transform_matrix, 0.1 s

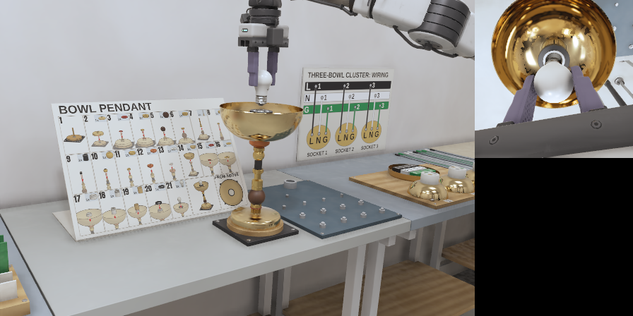R 604 525 347, -1 -1 -100, 11 -99 1, 43. Base. Camera -248 1183 425, 80 -56 -23, -57 -82 4
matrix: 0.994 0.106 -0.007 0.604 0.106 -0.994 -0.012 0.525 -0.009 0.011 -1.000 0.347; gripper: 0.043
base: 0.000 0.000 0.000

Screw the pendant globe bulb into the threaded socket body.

matrix: 0.994 0.109 -0.012 0.604 0.109 -0.994 -0.003 0.525 -0.012 0.001 -1.000 0.345; gripper: 0.033
